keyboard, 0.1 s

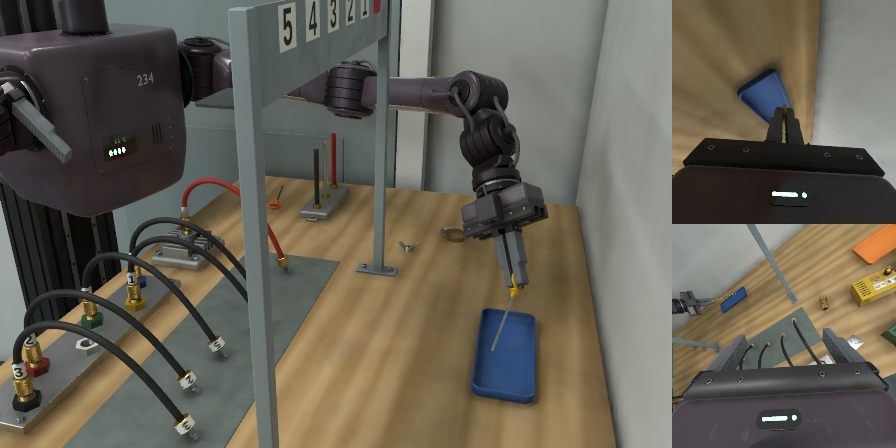R -323 210 581, 70 68 -23, -57 33 -75, 110. L 247 417 759, 10 73 -67, 67 -55 -49, 4. Base. Camera 493, 0 40 91, 100 0 0

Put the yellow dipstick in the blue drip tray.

L> a3 f8 s4 k1 q4 j4 x4
